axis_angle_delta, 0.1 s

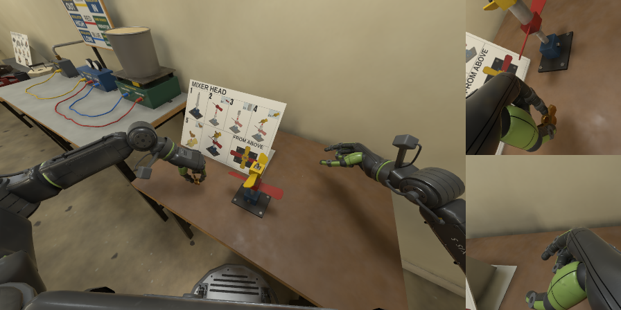R 461 -280 159, 41 71 -57, 87 -50 -1, 34, tips 15 13 124, 15 80 126, 7 44 74, -10 40 66, -22 39 60. L 399 147 76, 1 0 -100, -17 99 0, 6, tips 15 -31 124, 16 -60 125, 7 -45 63, -11 -43 56, -22 -42 51. Base. Camera 101 4 528, 68 4 -73, 6 -100 0

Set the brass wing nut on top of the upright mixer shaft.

right position: 0.0 0.0 0.0; gripper: 3.3; thumb: 0.0 0.0 0.0; index: 0.0 0.0 0.0; middle: 0.0 0.0 0.0; ring: 0.0 0.0 -0.1; little: 0.0 0.0 0.0
left position: 0.2 -1.7 4.2; rotation: 0.00 0.00 1.00 8.6; gripper: 0.0; thumb: 0.2 -1.1 -0.3; index: 0.2 1.0 -0.3; middle: 0.0 0.0 0.0; ring: 0.0 0.0 0.0; little: 0.1 0.1 0.1
base: 0.0 0.0 0.0
